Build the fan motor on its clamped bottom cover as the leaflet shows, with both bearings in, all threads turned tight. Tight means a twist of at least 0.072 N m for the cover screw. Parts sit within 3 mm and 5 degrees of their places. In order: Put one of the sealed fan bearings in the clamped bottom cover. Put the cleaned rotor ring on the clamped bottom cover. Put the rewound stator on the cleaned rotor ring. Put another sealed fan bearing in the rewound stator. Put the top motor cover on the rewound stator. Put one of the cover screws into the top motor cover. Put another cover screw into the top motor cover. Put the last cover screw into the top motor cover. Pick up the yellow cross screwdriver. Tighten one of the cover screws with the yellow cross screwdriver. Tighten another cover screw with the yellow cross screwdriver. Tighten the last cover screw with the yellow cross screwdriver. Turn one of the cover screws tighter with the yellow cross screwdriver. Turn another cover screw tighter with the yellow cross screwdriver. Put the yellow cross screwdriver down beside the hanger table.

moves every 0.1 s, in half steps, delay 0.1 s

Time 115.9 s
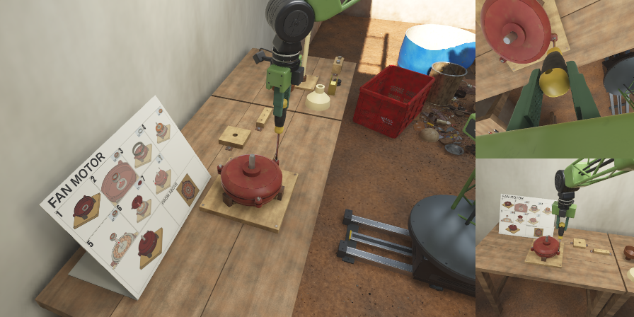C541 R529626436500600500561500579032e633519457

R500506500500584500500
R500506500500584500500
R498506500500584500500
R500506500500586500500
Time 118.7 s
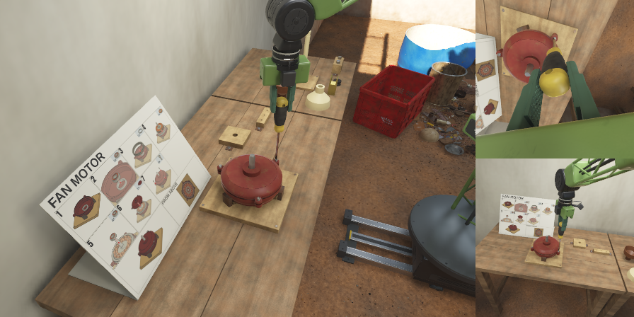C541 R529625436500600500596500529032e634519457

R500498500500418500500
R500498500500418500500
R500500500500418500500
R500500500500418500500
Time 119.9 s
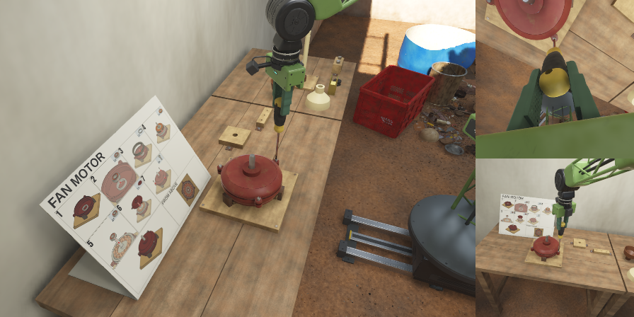C541 R529625436500600500447500585032e634519457

R500498500500418500500
R500498500500418500500
R500500500500418500500
R500500500500418500500
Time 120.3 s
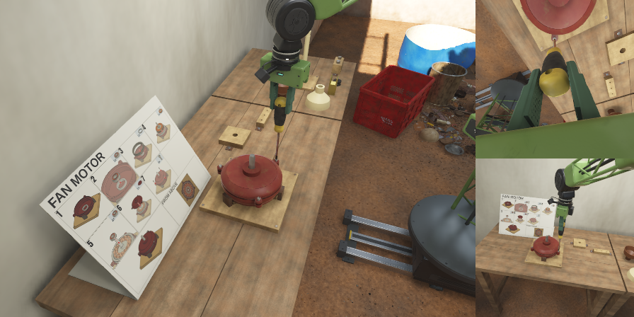C541 R529625436500600500411500546032e634518457

R500500500500418500500
R500498500500418500500
R500500500500418500500
R500502500500428500500
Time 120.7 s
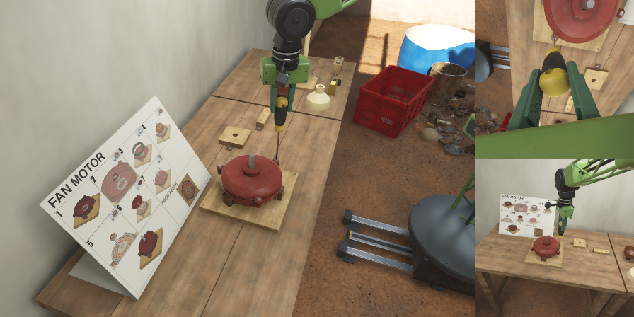C541 R529625436500600500401500487032e634518457

R500508500500458500500
R500512500500496500500
R500510500500540500500
R500508500500570500500
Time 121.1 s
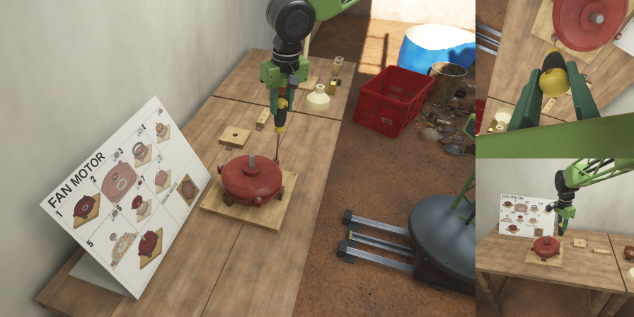C541 R529626436500600500406500467032e634519457

R500508500500582500500
R500508500500584500500
R500508500500584500500
R500508500500584500500
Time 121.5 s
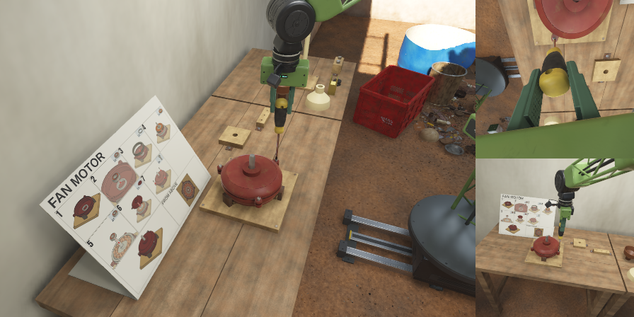C541 R529626436500600500403500525032e634519457

R500508500500584500500
R500508498500584500500
R500506498500584500500
R500506500500584500500
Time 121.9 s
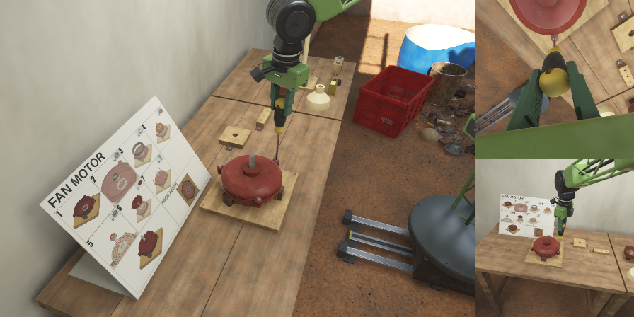C541 R529626436500600501441499581032e634519457

R500506500500584500500
R500506500500584500500
R500506500500584500500
R500506500500584500500
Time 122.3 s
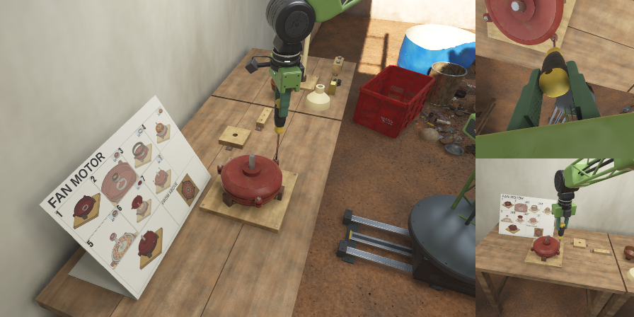C541 R529626436500600501498499600032e634519457

R500506500500584500500
R500506500500584500500
R500506500500584500500
R498506500500584500500
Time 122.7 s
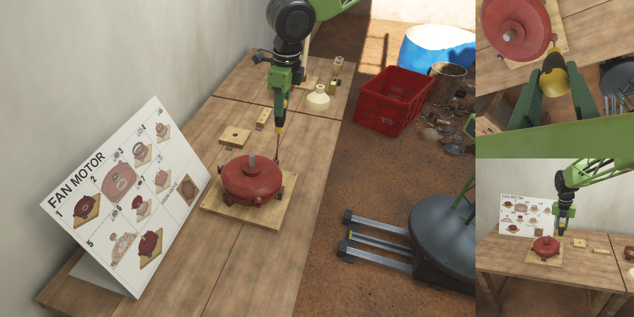C541 R529626436500600500556500583032e634519457

R500506500500584500500
R500506500500586500500
R500506500500586500500
R498506500500584500500
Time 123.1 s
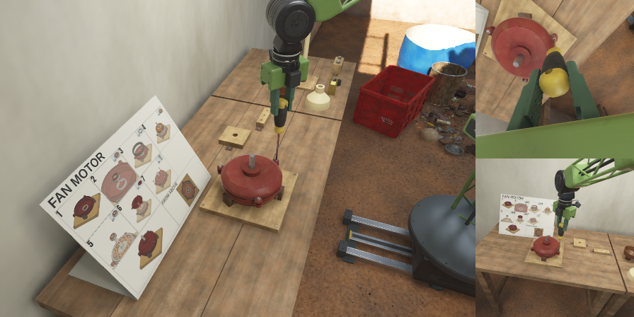C541 R529626436500600500594500535032e633519457

R500506500500584500500
R500506500500584500500
R500506500500584500500
R500506500500584500500
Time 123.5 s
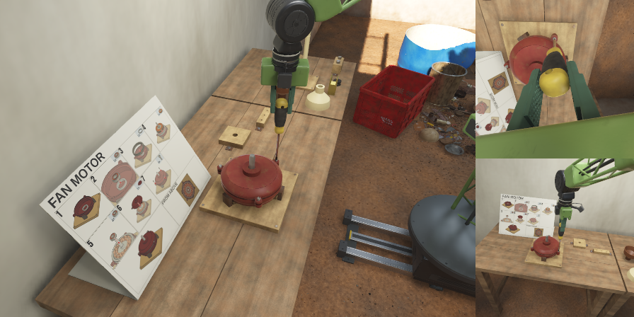C541 R529626436500600500599500483032e634519457

R500506500500584500500
R500506500500584500500
R500506500500584500500
R500506500500584500500
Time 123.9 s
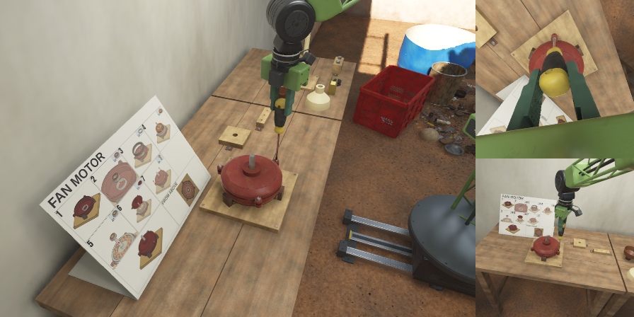C541 R529626436500600500565500424032e634519457

R500506500500568500500
R500506500500538500500
hold
hold
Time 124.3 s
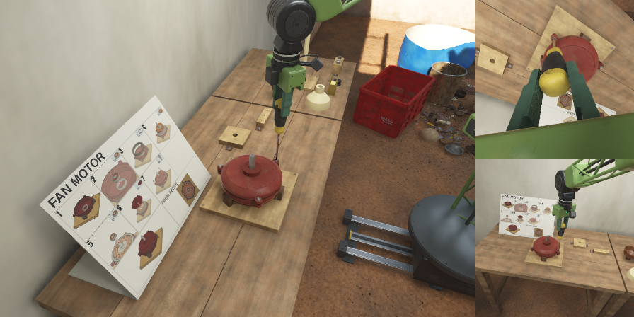C541 R529626436500600500539500408032e634519457

R500500500
R500494500500496500500
R500492500500466500500
R500494500500436500500
R500500500500422500500
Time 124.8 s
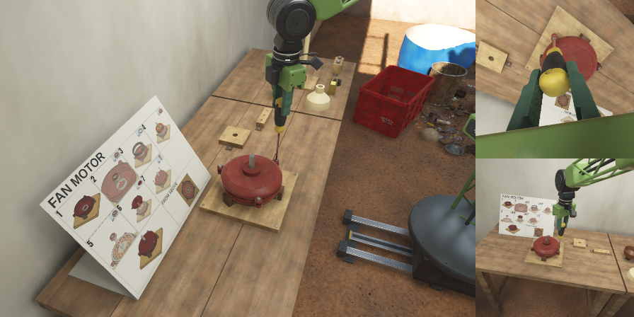C541 R529625436500600500554500416032e634518457

R500500500500418500500
R500498500500418500500
R500500500500418500500
R500500500500418500500
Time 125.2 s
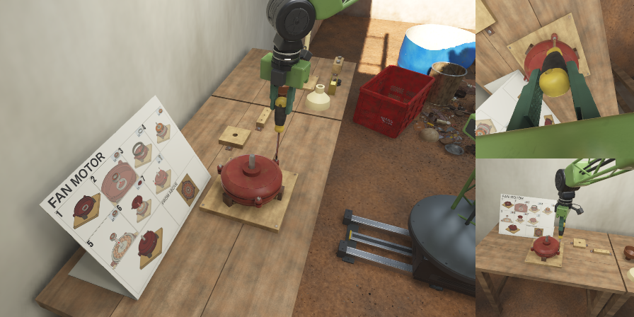C541 R529625436500600500592500461032e634518457

R500500500500418500500
R500500500500418500500
R500500500500418500500
R500500500500418498500
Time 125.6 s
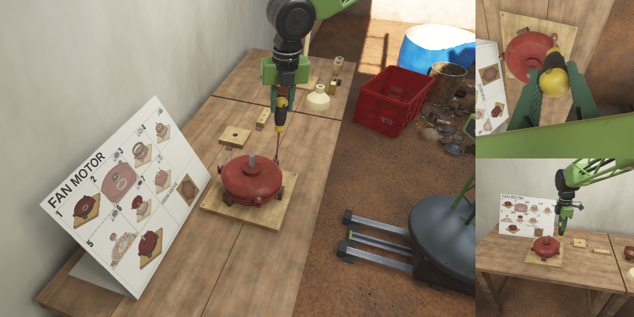C541 R529626436500600500599500514032e634518457

R500498500500418500500
R500500500500418500500
R500498500500418500500
R498500500500418500500
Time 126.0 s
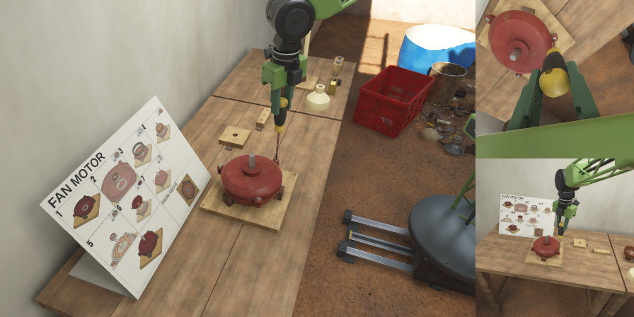C541 R529625436501600500567500574032e634519457

R500500500500418500500
R502498500500418500500
R500500500500418500500
R500500500500418500500
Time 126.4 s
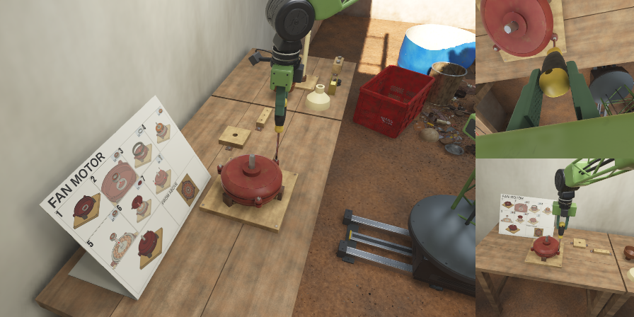C541 R529625436501600500513500599032e634519457

R500500500500418500500
R500500500500418500500
R500498500500420500500
R500500500500420500500
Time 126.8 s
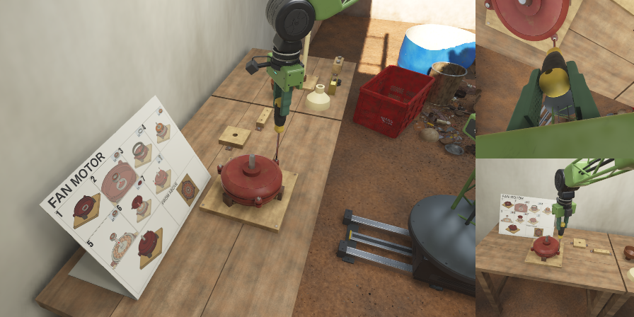C541 R529626436500600500453500589032e634519457

R500500500500418500500
R500500500500418500500
R500498500500418500500
R500498500500418500500
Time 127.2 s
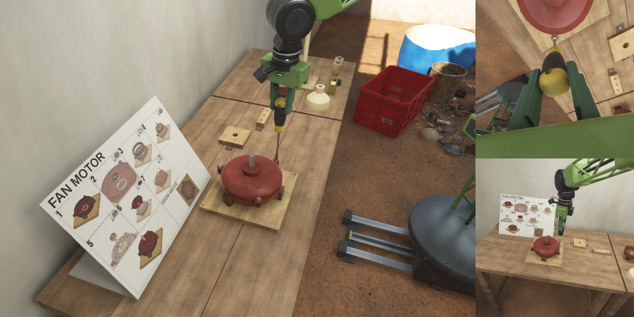C541 R529626436500600500415500553032e634519457

R500500500500418500500
R500500500500418500500
R500500500500418500500
R500502500500428500500
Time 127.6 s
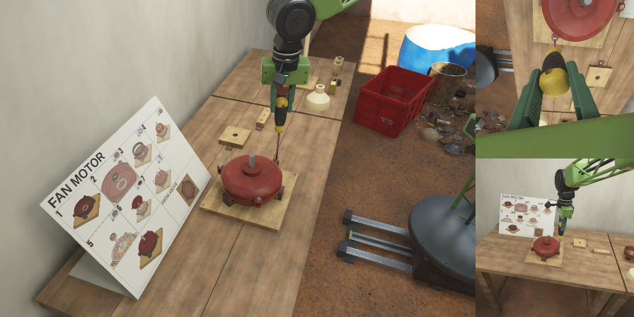C541 R529625436500600500401500487032e634518457

R500508500500458500500
R500512500500496500500
R500510500500540500500
R500508500500570500500
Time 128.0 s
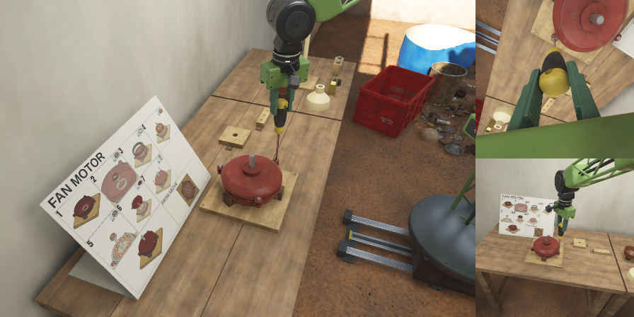C541 R529626436500600500407500464032e634519457

R500508500500582500500
R500508500500584500500
R500508500500584500500
R500506500500584500500
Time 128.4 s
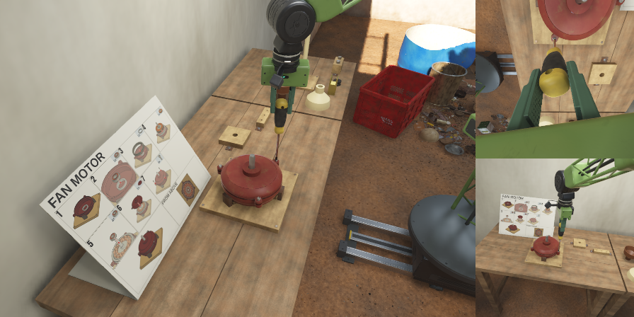C541 R529627436500600501403500525032e634519457

R500506500500584500500
R500506500500584500500
R500506500500584500500
R500506500500584500500
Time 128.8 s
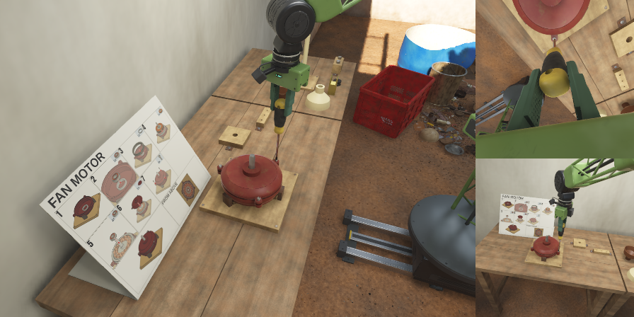C541 R529627436500600501435500576032e634519457

R500506500500584500500
R500506500500584500500
R500506500500584500500
R498506500500584500500
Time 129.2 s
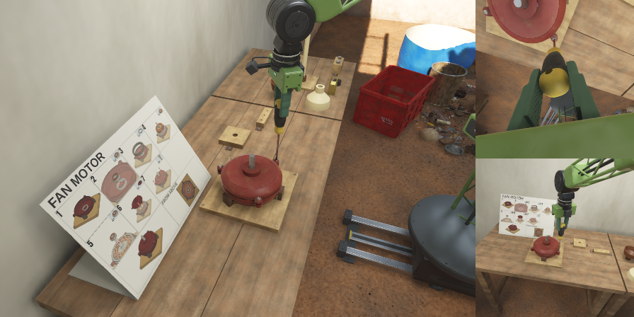C541 R529627436500600501490499600032e634519457

R498506500500584500500
R500506500500584500500
R500506500500584500500
R500506500500584500500
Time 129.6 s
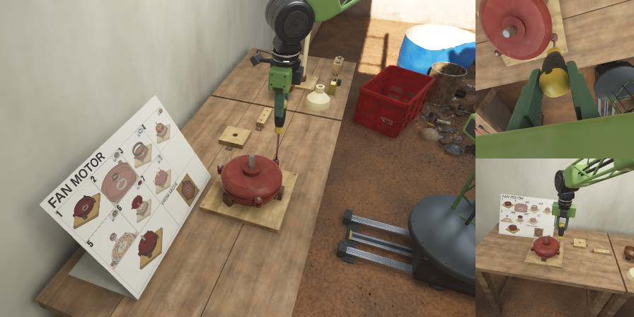C541 R529627436501600500549500587032e633519457

R500506500500584500500
R500506500500584500500
R500506500500584500500
R500506500500584500500
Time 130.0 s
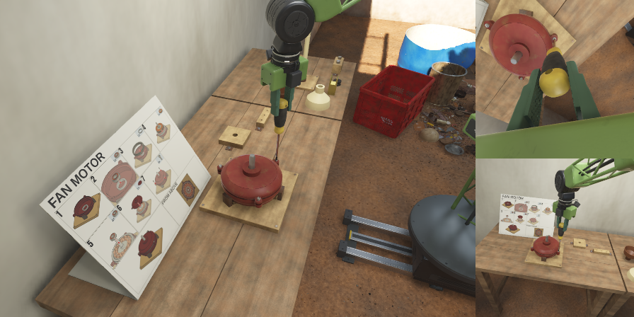C541 R529627436501600500590500543032e633519457

R500506500500584500500
R498506500500584500500
R500506500500584500500
R500506500500584500500
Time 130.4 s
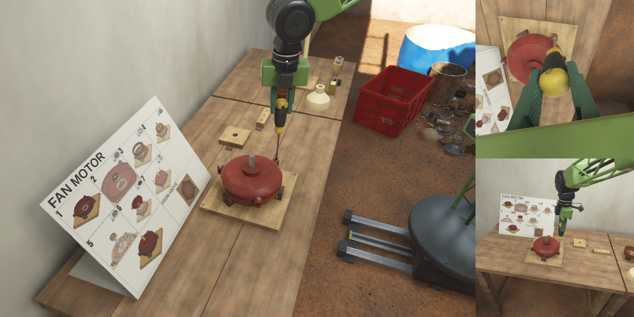C541 R529627436500600500600500491032e633519457

R500506500500584500500
R500506500500584500500
R500506500500584500500
R500506500500584500500
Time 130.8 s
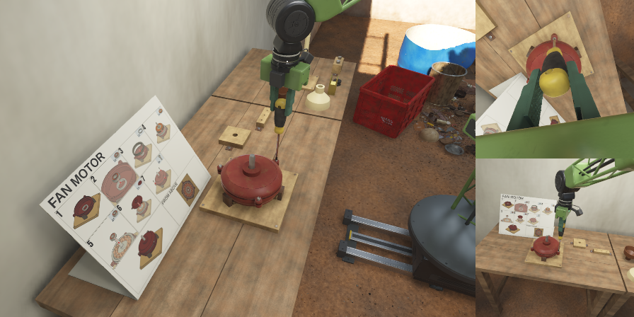C541 R529627436500600499572500430032e634519457

R500506500500570498500
R500506500500538500500
hold
hold
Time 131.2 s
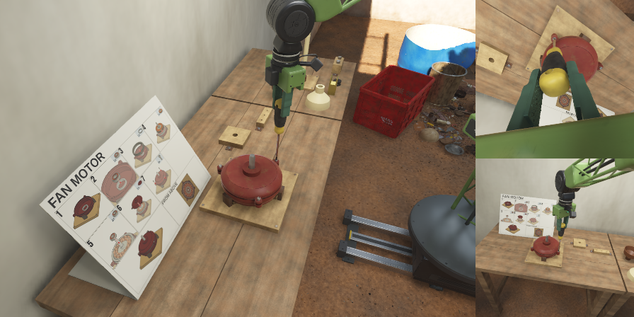C541 R529627436500600500540500408032e634519457

hold
R500498500
R500494500500496500500
R500492500500468500500
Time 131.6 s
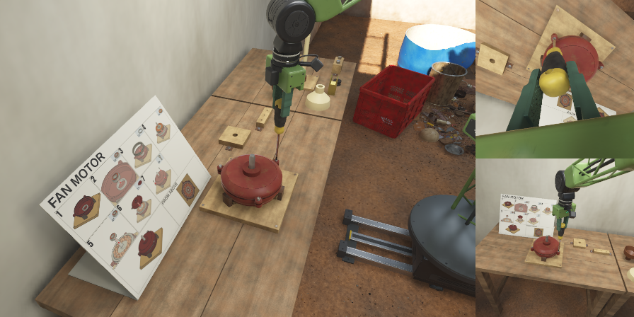C541 R529626436500600500541500409032e634518457

R500496500500436500500
R500500500500420500500
R500500500500418500500
R500498500500418500500
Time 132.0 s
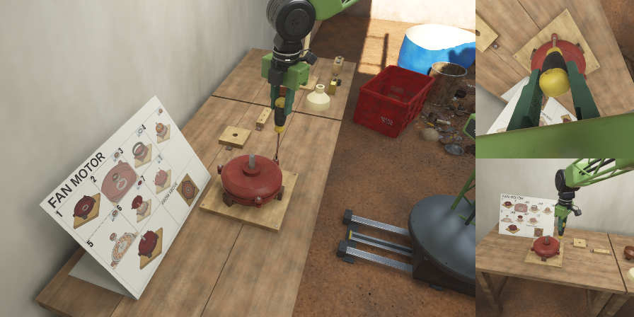C541 R529626436500600500582500442032e634518457

R500498500500418500500
R500500500500418500500
R500500500500418500500
R500500500500418500500
